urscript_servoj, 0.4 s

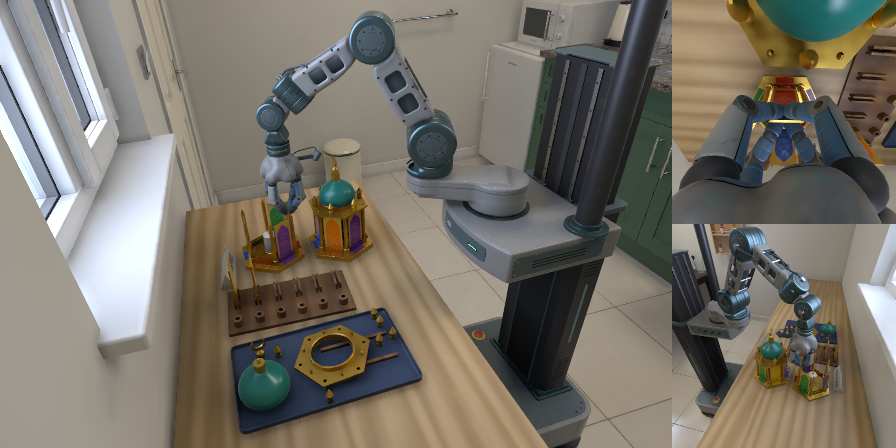R joints 32 -10 22 108 0 50 -68, 545 -233 143, 0 0 -100, 70 71 0, 6, tips 0 -12 156, 12 0 156, 0 12 155, -12 0 156. Torso joints 583. Base. Camera 664 800 730, -20 -82 -54, -96 28 -7
servoj([0.5653, -0.1689, 0.3877, 1.8892, -0.0023, 0.8661, -1.1877])
rq_move(246)
set_thumb([0.000, -0.012, 0.156])
set_index([0.012, 0.000, 0.156])
set_middle([0.000, 0.012, 0.155])
set_ring([-0.012, 0.000, 0.156])
set_torso([0.583])
set_base([0.000, 0.000, 0.0000])

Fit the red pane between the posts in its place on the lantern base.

servoj([0.5655, -0.1692, 0.4090, 1.9024, -0.0019, 0.8315, -1.1876])
rq_move(255)
set_thumb([0.000, -0.001, 0.149])
set_index([-0.007, 0.000, 0.144])
set_middle([0.000, -0.006, 0.144])
set_ring([0.009, 0.000, 0.144])
set_base([0.000, 0.000, -0.0002])
